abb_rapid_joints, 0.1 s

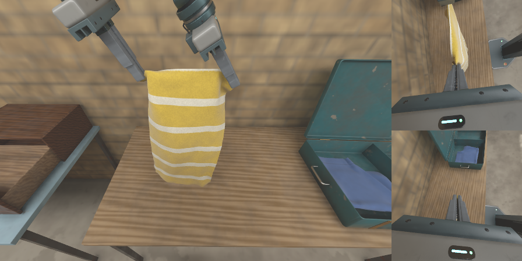R joints 142 7 -116 97 -58 103 -17, 524 -100 556, 15 -55 -82, -98 0 -18, 3. L joints 116 44 -74 108 117 -92 -19, 522 148 575, 17 -35 -92, -98 0 -18, 3. Torso joints 773. Base. Head 0 42. Camera 139 2 725, 74 0 -67, 0 -100 0
T_ROB_R: MoveAbsJ [142.1,7.0,-116.0,96.9,-58.3,102.5,-17.1], vmax, fine, tool0;
T_ROB_R: g_MoveTo 3.0;
T_ROB_L: MoveAbsJ [115.6,44.2,-73.7,108.2,117.2,-92.0,-19.0], vmax, fine, tool0;
T_ROB_L: g_MoveTo 3.2;
Set_torso [773.2];
Set_base [0.0,0.0,0.0];
Set_head [0.0,41.9];

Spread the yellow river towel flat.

T_ROB_R: MoveAbsJ [142.1,6.3,-116.6,96.9,-58.5,103.3,-16.8], vmax, fine, tool0;
T_ROB_R: g_MoveTo 0.0;
T_ROB_L: MoveAbsJ [115.3,44.9,-73.3,108.3,117.5,-91.5,-19.3], vmax, fine, tool0;
T_ROB_L: g_MoveTo 0.9;
Set_base [-0.1,0.1,0.0];
Set_head [0.1,42.1];
